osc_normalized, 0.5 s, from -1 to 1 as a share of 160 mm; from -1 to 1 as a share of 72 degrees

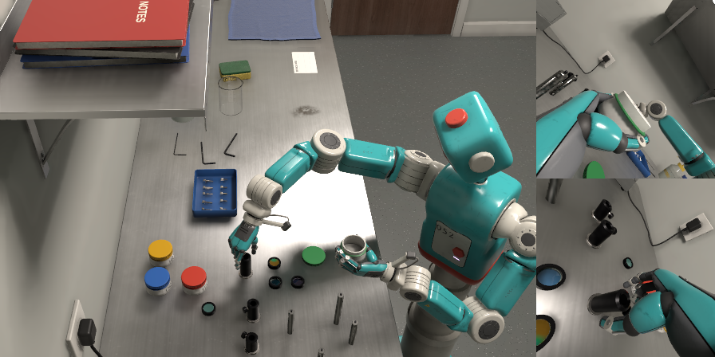R 471 -300 55, 0 1 -100, 100 8 0, 30, tips 10 3 82, 9 58 83, 4 28 49, -6 26 42, -14 26 38. L 341 -122 139, -16 -90 40, -98 17 0, 39, tips 10 -8 83, 13 -63 84, 2 -52 84, -9 -55 80, -19 -57 72. Camera 1072 306 1114, -54 -49 -69, -68 73 1

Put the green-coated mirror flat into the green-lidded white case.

[0.014, 0.000, 0.142, 0.006, -0.004, -0.014, -0.04, -0.001, -0.017, 0.001, 0.000, 0.020, 0.000, 0.000, 0.000, 0.000, 0.000, 0.000, 0.000, 0.006, -0.001, 0.002, 0.000, 0.000, 0.000, 0.000, 0.000, 0.000, 0.23, 0.000, 0.000, 0.000, 0.006, -0.002, 0.000, 0.001, 0.000, 0.000, 0.002, 0.003, -0.001, 0.000, 0.000, 0.000]
